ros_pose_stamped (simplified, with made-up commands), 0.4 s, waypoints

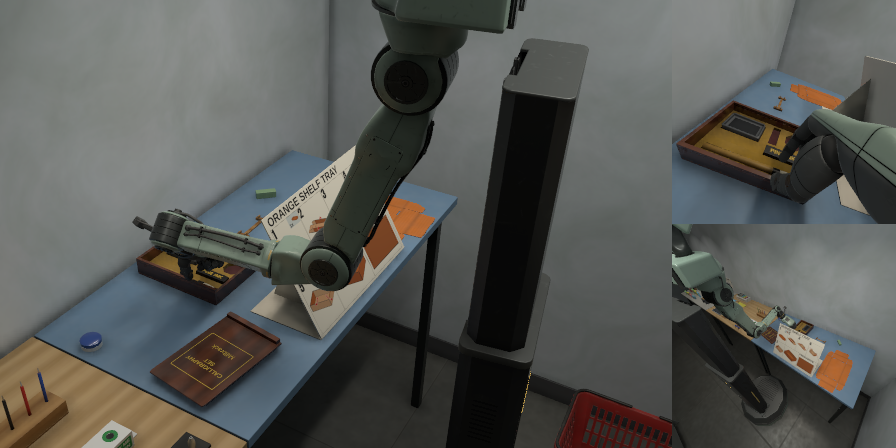R 599 -133 70, 27 -11 -96, -25 -97 4, 9, tips 20 36 148, 21 76 149, 8 52 88, -14 48 78. Base. Camera -181 1058 1093, 29 -79 -54, -94 -35 2
pose: {position: {x: 0.5988, y: -0.1331, z: 0.0698}, orientation: {x: 0.981, y: -0.124, z: 0.141, w: 0.040}}
gripper: {position: 0.0093}
thumb: {thumb_x: 0.0200, thumb_y: 0.0357, thumb_z: 0.1482}
index: {index_x: 0.0212, index_y: 0.0759, index_z: 0.1493}
middle: {middle_x: 0.0080, middle_y: 0.0523, middle_z: 0.0878}
ring: {ring_x: -0.0135, ring_y: 0.0484, ring_z: 0.0783}
base: {forward: 0.0000, left: 0.0000, turn_left: 0.000}

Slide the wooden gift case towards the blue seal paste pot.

pose: {position: {x: 0.6021, y: -0.1219, z: 0.0673}, orientation: {x: 0.977, y: -0.127, z: 0.168, w: 0.043}}
gripper: {position: 0.0121}
thumb: {thumb_x: 0.0199, thumb_y: 0.0340, thumb_z: 0.1488}
index: {index_x: 0.0205, index_y: 0.0776, index_z: 0.1500}
middle: {middle_x: 0.0077, middle_y: 0.0531, middle_z: 0.0893}
ring: {ring_x: -0.0133, ring_y: 0.0490, ring_z: 0.0790}
base: {forward: 0.0001, left: 0.0000, turn_left: 0.000}
